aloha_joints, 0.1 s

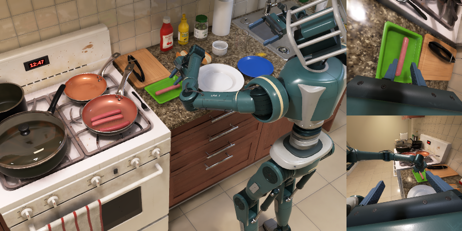R joints 49 38 -20 123 -80 70 -25, 395 -56 1264, 14 94 -31, 98 -9 16, 110. L joints 64 32 -65 81 -144 97 134, 601 268 995, 34 38 -86, 93 0 37, 34. Torso joints 480. Camera -716 1143 2272, 60 -40 -69, -54 -84 2
[1.123, 0.561, -1.128, 1.422, -2.518, 1.686, 2.337, 0.31, 0.847, 0.658, -0.352, 2.150, -1.388, 1.227, -0.428, 1.00, 0.480]

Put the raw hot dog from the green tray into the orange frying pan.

[1.160, 0.494, -1.235, 1.249, -2.512, 1.647, 2.332, 0.31, 0.848, 0.657, -0.352, 2.149, -1.387, 1.228, -0.428, 1.00, 0.480]
